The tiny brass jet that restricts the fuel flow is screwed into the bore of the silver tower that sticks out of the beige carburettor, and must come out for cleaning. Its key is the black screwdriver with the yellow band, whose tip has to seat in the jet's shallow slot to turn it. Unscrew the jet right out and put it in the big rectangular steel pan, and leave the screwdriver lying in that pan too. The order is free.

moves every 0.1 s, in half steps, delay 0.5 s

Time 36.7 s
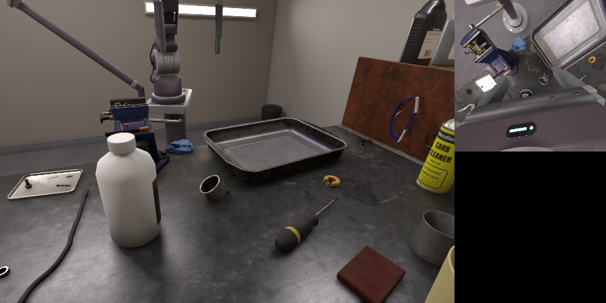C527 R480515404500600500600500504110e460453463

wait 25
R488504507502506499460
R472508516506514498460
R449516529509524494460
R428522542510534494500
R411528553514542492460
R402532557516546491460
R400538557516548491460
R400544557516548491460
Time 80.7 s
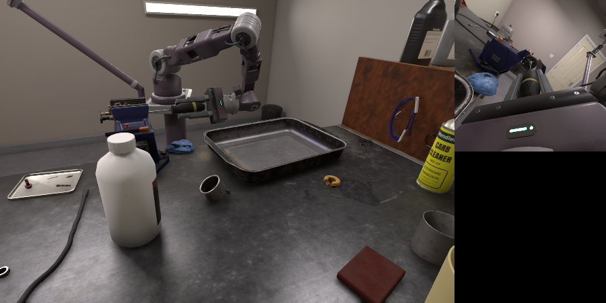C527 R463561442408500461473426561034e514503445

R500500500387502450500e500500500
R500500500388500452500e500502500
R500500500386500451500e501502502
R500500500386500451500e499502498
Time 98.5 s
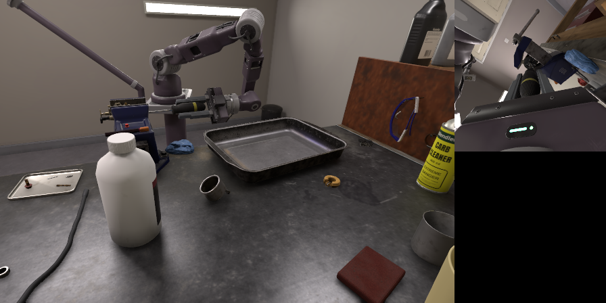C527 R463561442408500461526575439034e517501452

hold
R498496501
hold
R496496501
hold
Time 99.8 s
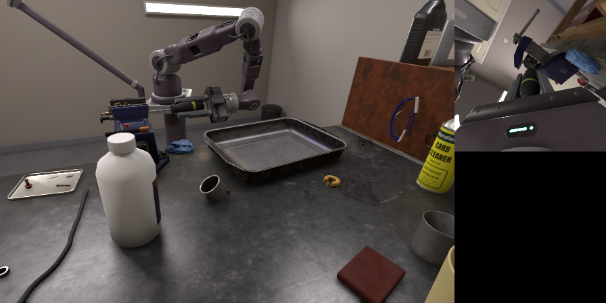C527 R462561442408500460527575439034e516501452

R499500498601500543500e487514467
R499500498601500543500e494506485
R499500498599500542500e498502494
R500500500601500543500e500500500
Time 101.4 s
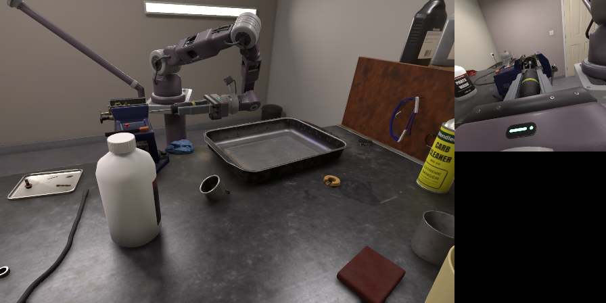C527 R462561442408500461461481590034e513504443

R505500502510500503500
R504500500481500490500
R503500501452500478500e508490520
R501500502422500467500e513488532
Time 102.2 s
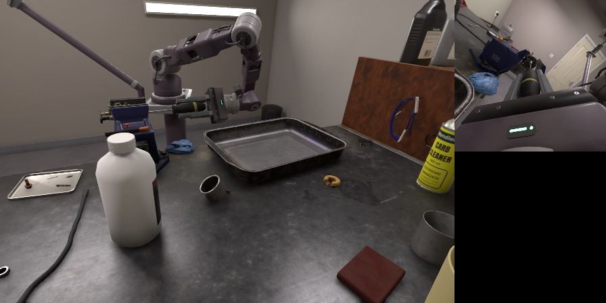C527 R463561442408500461474425561034e514503446

R500500500387502450500e500500500
R501500502387502450500e501500502
R498500501386500451500e499502498
R500500500386502451500e498504494
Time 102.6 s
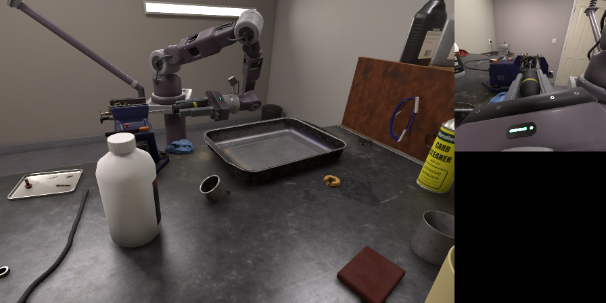C527 R463561443408500460460491591034e516502449

R500500500386502451500e499502498
R500500500387500450500e499502498
R500500500386500451500e501500502
R500500500386500451500e504496509
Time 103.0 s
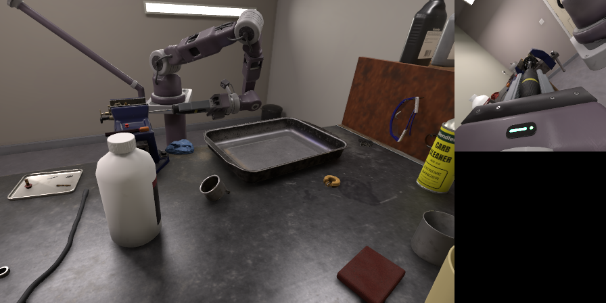C527 R463561443408500461475577559034e516502449

R500500500393500453500e507492519
R500500500430500470500e504494516
R500500500471500486500e502496506
hold
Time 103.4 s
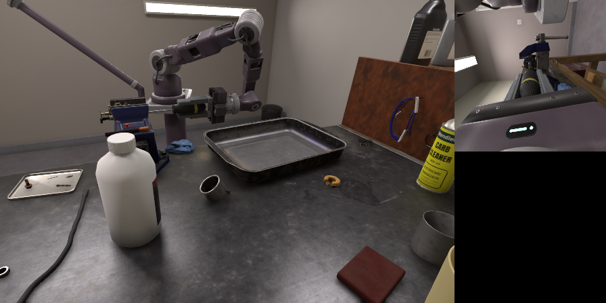C527 R463561443408500461507599485034e516502449

hold
hold
R497500499
R495500498
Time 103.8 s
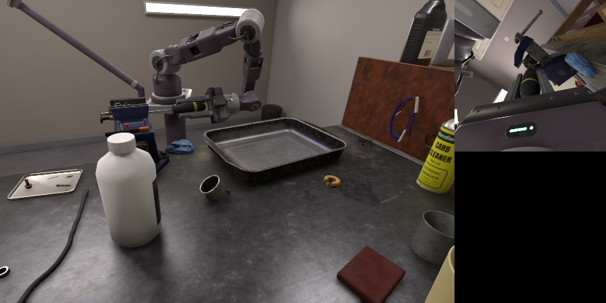C527 R463561443408500461526575439034e516501451

R496498500
hold
R498496501
R498496501
R496496501
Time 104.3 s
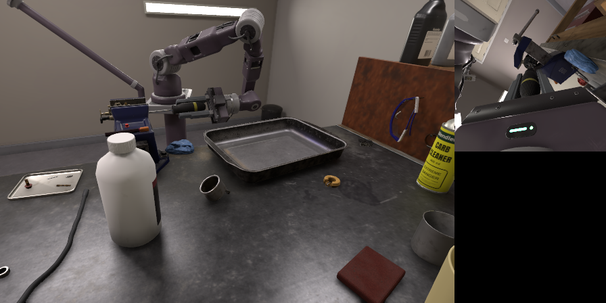C527 R463561442408500460527574439034e516501451

hold
R497500499
R499502498
R499502498
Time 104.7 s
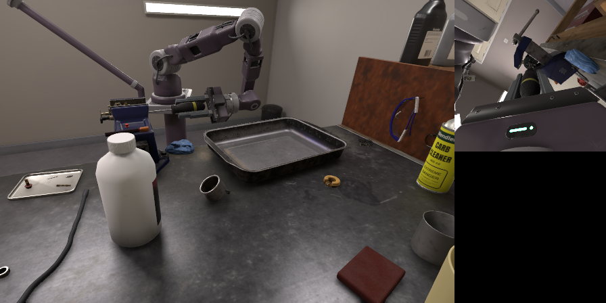C527 R462561443408501460527574439034e516500451

R500502500498502501500
R500500500
hold
hold
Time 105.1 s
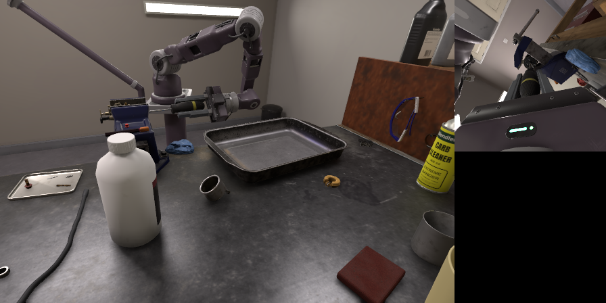C527 R462561442408501460527575439034e516500451

R500500500540500519500
R500500500579500535500e484518455
R500500500600500544500e479522448
R500500500601502541500e485512469
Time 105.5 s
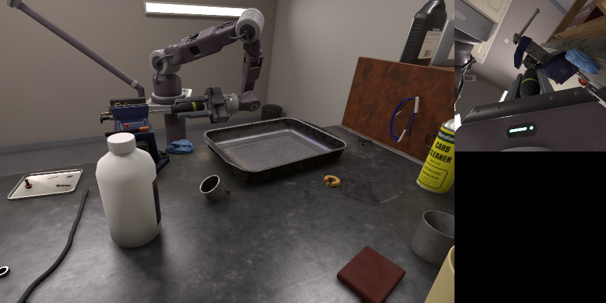C527 R462561442408500461527574438034e516501451

R499500498601502543500e496504491
R500500500601500543500e499500496
R500500500601500543500e499502496
R500500500601500543500e500500500
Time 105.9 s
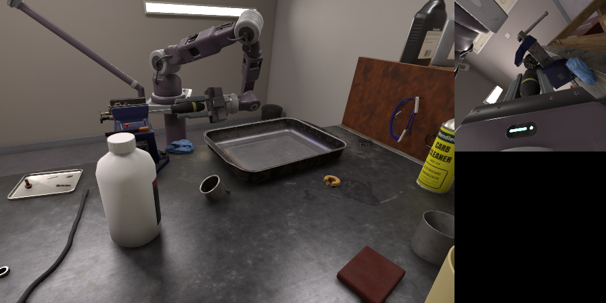C527 R462561442408500460514594468034e514504445

R500500500601500543500e501498502
R500500500601500543500e499500498
R500500500601500543500e499500498
R500500500603500543500e501498502
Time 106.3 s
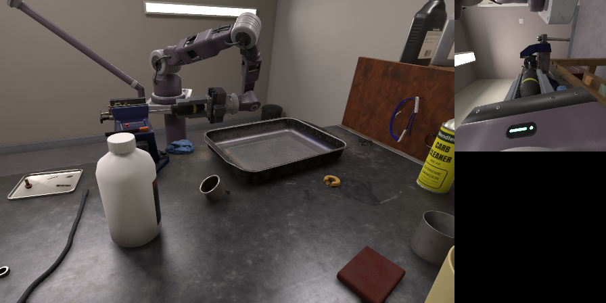C527 R462561442408500461481587545034e513504443

R500500500603500543500e502496506
R500500500601500543500e499500498
R500502500601500543500e499502496
R500502500599500542500e499502498
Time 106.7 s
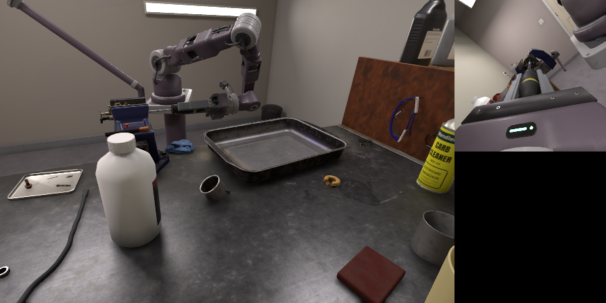C527 R462561442408500461464538585034e513505443

R500500500578500533500e503496507
R500500500556500523500e502496506
R503500501530500511500
R505500502507500501500
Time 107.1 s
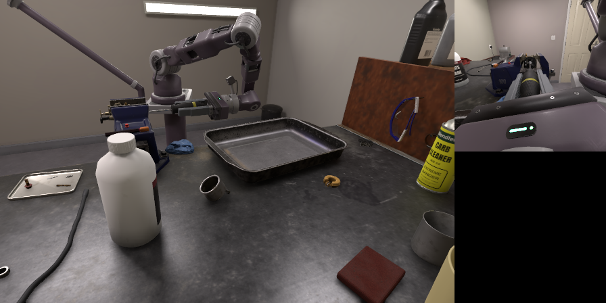C527 R462561442408500461464462585034e513504443

R505500502478500489500
R503500501453500480500e507492519
R500498500423500469500e511490528
R498498501401500458500e510490526
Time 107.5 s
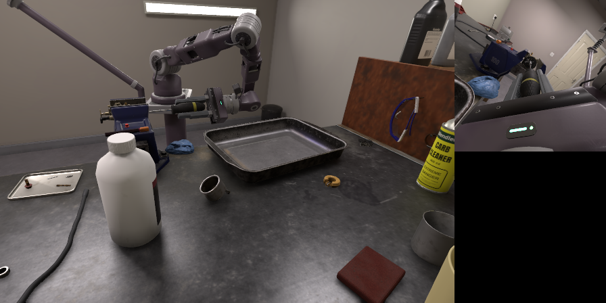C527 R462561442408500461477419555034e513504444

R499500503388500452500e506492515
R501500502387500450500e501498504
R500500500386502451500e500500500
R500500500387502450500e498502494
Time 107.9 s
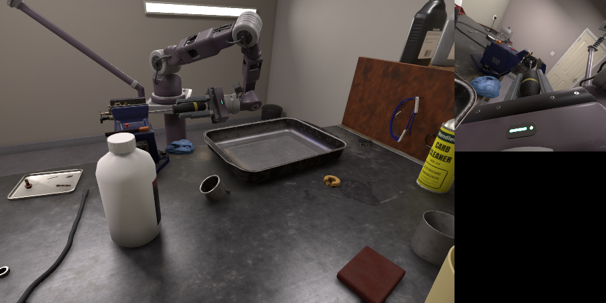C527 R463561443408500461470434569034e515503447

R500500500386500451500e499502498
R500500500386500451500e499502498
R500500500387500450500e501500502
R500500500387502450500e499500498
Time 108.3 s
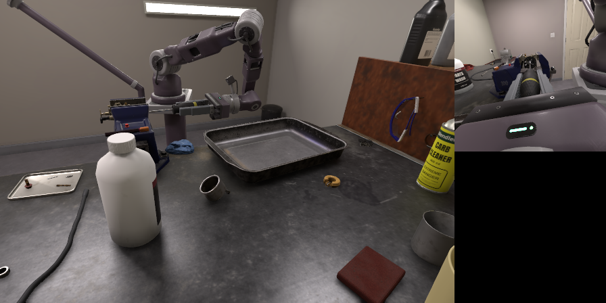C527 R463561443408500460461512591034e516502449

R500500500386502451500e501500502
R500500500387500450500e501498504
R500500500386500451500e503498507
R500500500393500453500e506492521
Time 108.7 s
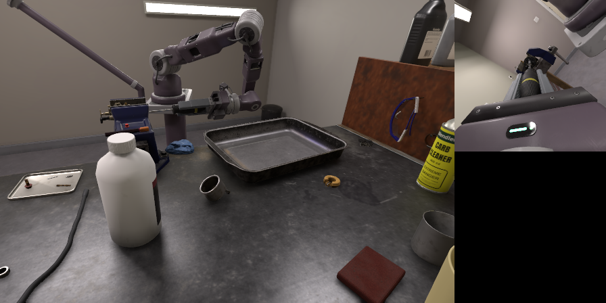C527 R463561443408500461478583551034e516502449

R500500500430500470500
R500500500473500487500
hold
R500500500500500500500
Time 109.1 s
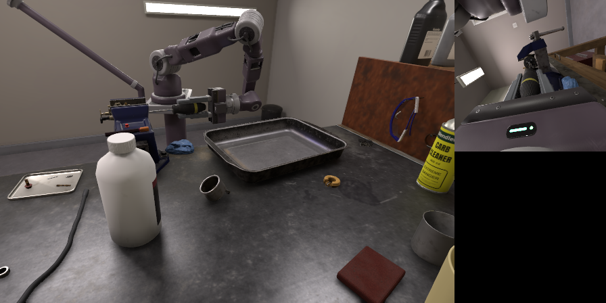C527 R463561443408500460511596475034e516502450

hold
hold
R496498500
R495498498
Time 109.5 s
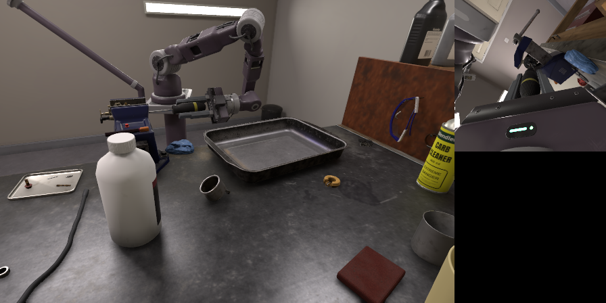C527 R463561443408500461526575439034e517501453

R496498500
R497496499
hold
R497496499
R498496501498500501500
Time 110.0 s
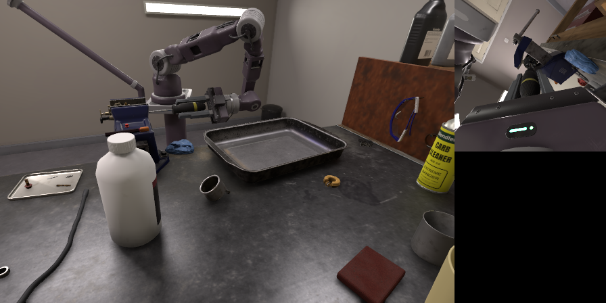C527 R463561442408500461526575439034e517501453

hold
R498500501
R499502498
hold
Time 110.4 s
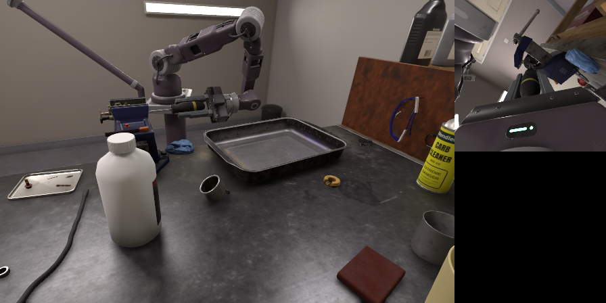C527 R462561442408501460527575439034e516500453

hold
hold
R500500500539500517500
R500500500579500535500e483518453
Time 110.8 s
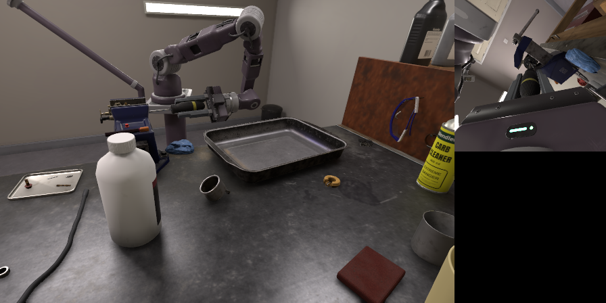C527 R462561442408501460527574439034e517500453

R500500500599500542500e479526442
R499500498600500544500e484518459
R497500499600500544500e492510480
R499500498601500543500e498502494
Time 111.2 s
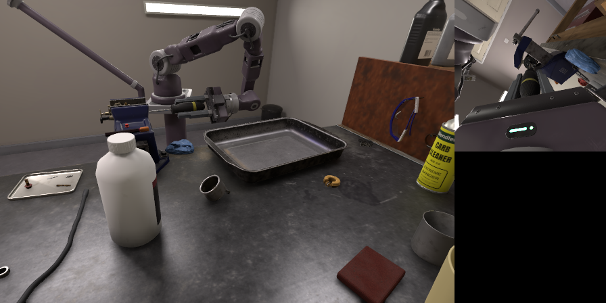C527 R462561442408501461524580445034e516500451

R500500500601500543500e501500502
R500500500601500543500e501498504
R500500500600500544500e499502498
R500500500601500543500e499502496
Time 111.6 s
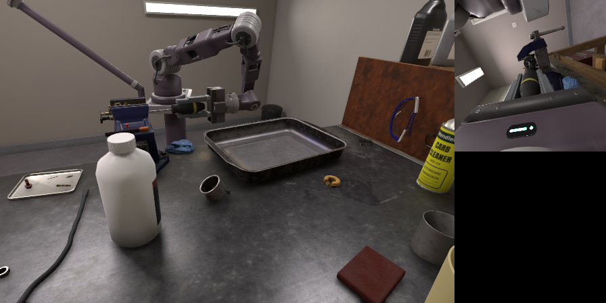C527 R462561442408500461495599512034e513504443

R500500500601500543500e500500500
R500500500601500543500e500500500
R500500500601500543500e499502498
R500500500601500543500e500500500
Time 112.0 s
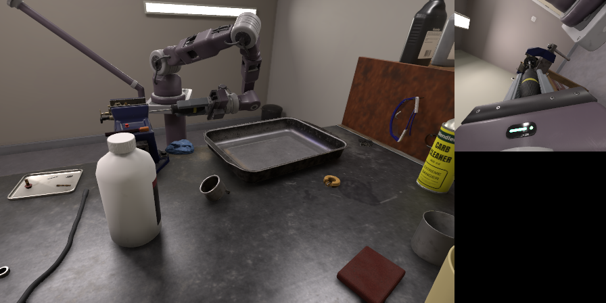C527 R462561442408500461469562572034e513504443

R500500500601500543500e501498504
R500500500598500540500e503496507
R500500500580500533500e499502498
R501500502556500523500e499502498
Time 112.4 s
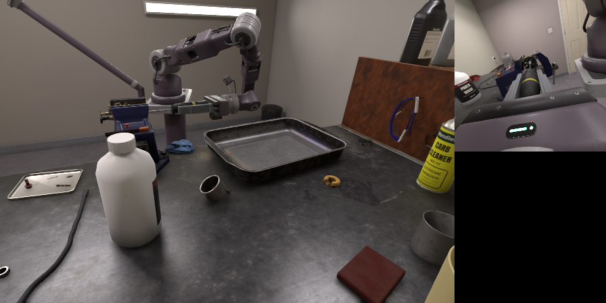C527 R462561442408500461461490592034e513504443

R503500503531500513500e503502501
R505500502508500503500
R504500500479500491500
R503500501451500479500
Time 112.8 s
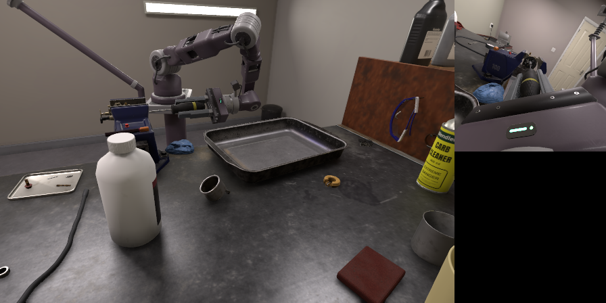C527 R463561442408500461473428563034e513504443

R500498500422500467500e513484533
R498498501399500457500e508490520
R498498501390500451500e504496509
R501500502387500450500e500500500
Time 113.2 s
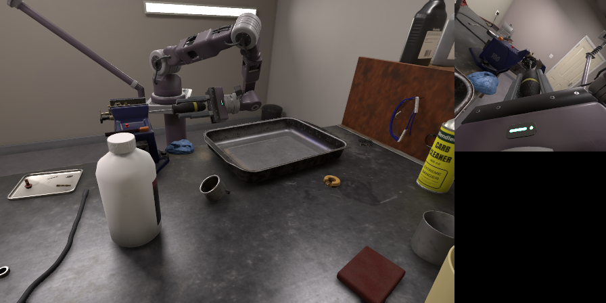C527 R463561443408500461476422557034e514504444

R500500500386502451500e501500502
R500500500386502451500e501504497
R500500500386502451500e499504496
R500500500386500451500e499502498
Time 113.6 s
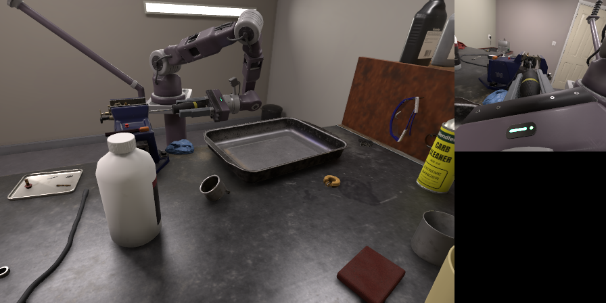C527 R463561443408500460461490591034e515502449

R500500500386500451500e499502498
R500500500387500450500e501500502
R500500500386500451500e500500500
R500500500386500451500e501500502
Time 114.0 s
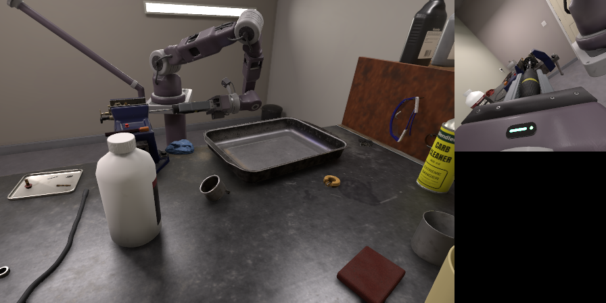C527 R463561443408500461469561573034e515502449

R500500500386500451500e504496511
R500500500393500453500e508490525
R500500500429500468500e506490521
R502500499471500486500
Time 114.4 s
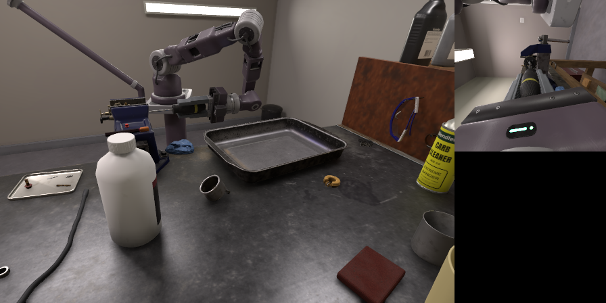C527 R463561443408500461502600494034e516502449

hold
R500500500
hold
R497500499
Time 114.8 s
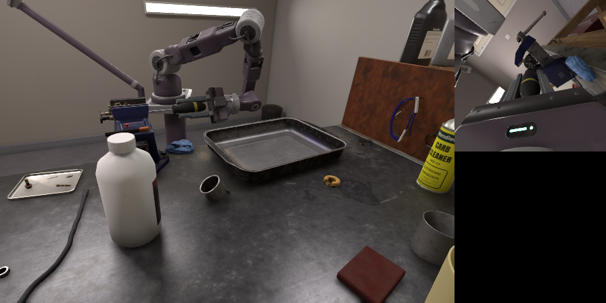C527 R463561443408500461525576440034e517501452

R495500498
hold
R496498500
R496496500
hold
R496496500
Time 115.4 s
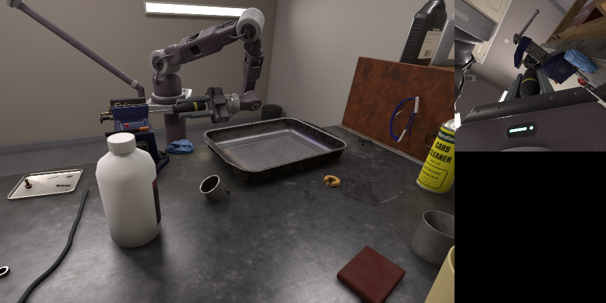C527 R463561442408500461527574439034e517501452

R496494501
R496496500
R497500499
R497502499
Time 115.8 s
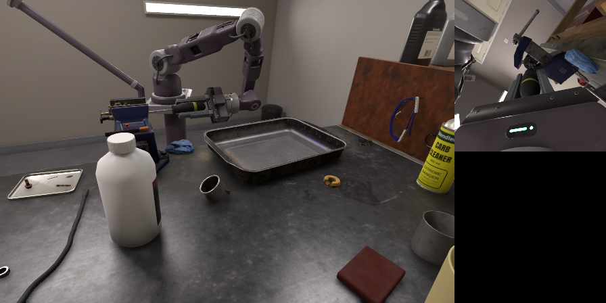C527 R463561443408501460527574439034e516500452

hold
hold
hold
R499500498542500518500
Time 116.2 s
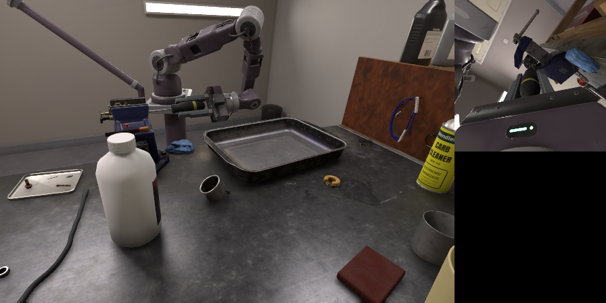C527 R462561442408501460527575439034e516500452

R499500498584500537500e483520451
R499500498607500547500e479526442
R499500498610500549500e485518463
R499500498609500547500e494508485
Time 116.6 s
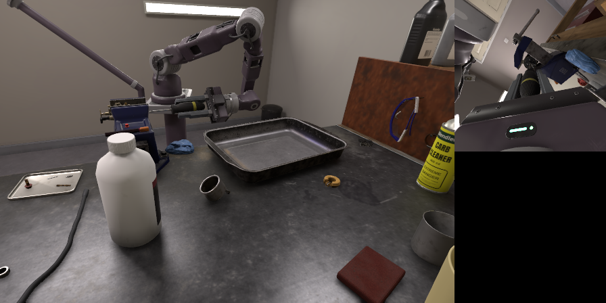C527 R462561442408501460527575439034e517500452

R500500500609500547500e499502498
R500500500609500547500e500500500
R500500500610500549500e501502502
R500500500609500547500e499504496
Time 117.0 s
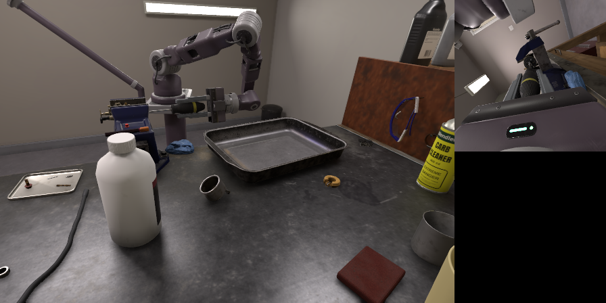C527 R462561442408500460497600508034e513504444

R500500500609500547500e498504494
R500502500609500547500e499504496
R500502500609500547500e500502500
R500500500609500547500e501500502
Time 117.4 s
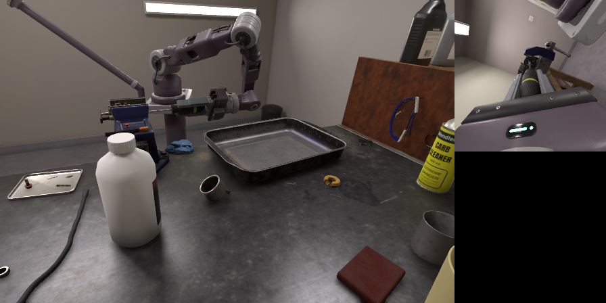C527 R463561442408500461469561573034e513504443

R500500500604498544500e501498502
R500500500583498536500e501500502
R500500500560500526500e503496507
R500500500531500513500e503496507
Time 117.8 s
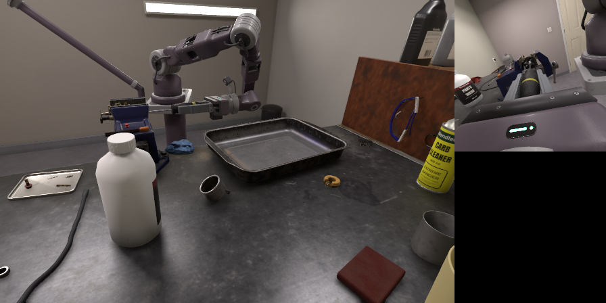C527 R463561442408500461462482591034e513505443

Re502496506
hold
R500500500500500500500
hold
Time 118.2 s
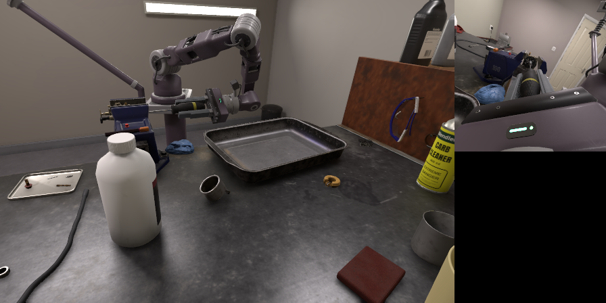C527 R462561442408500461471434569034e513504443

hold
R503500501
R511500506
R523500510
R538498513
R550498512501500497500
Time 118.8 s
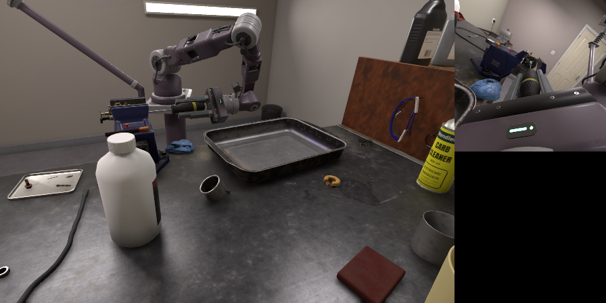C527 R463561442408500461472430565034e514504444

R565498506498498490500
R579498492494496481500
R593496474492494469500
R603494456491492461500
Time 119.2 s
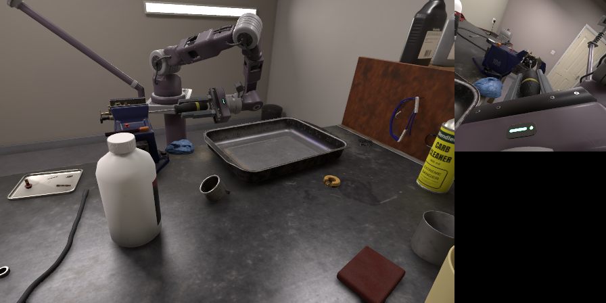C527 R467561444408500461472430565034e515504446

R609492443488490455500
R614492439487490451500
R615492437484490450500
R617490438484490450500
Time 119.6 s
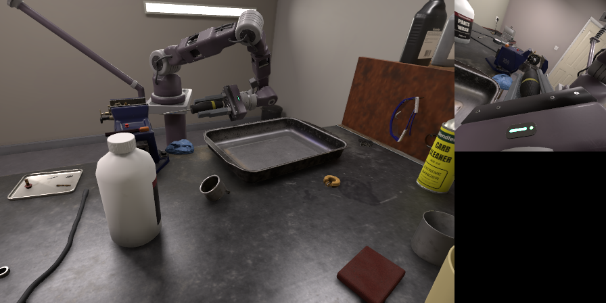C527 R482561443409511459462436567034e515501450

R617490438486490450500
R617490438486488450500e497496497
R608496442486490454500
R594506449488490460500
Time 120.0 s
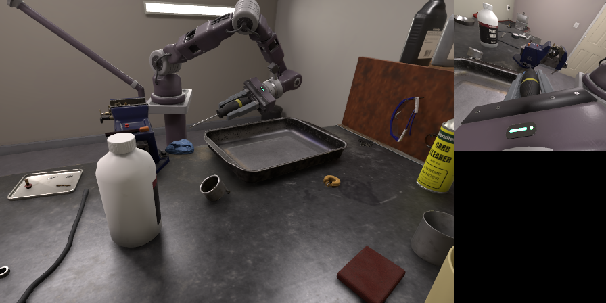C527 R508559430421538453440461569034e513494451

R571520463492492469500
R546530475494494479500
R524534486
R510528494498498494500
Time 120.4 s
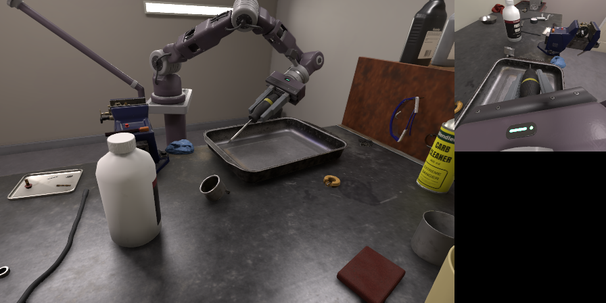C527 R528558420437555446428485568034e513494451

R502520499
hold
R500502500
hold
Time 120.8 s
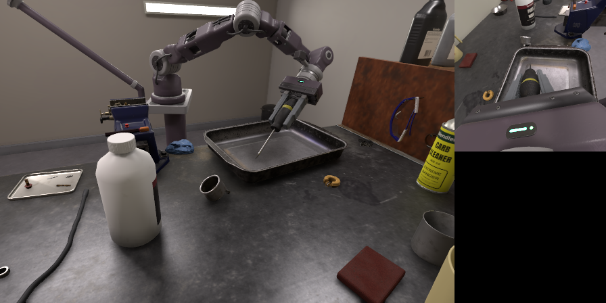C527 R538563414447561441425499566034e514498451

hold
R500500500
hold
hold
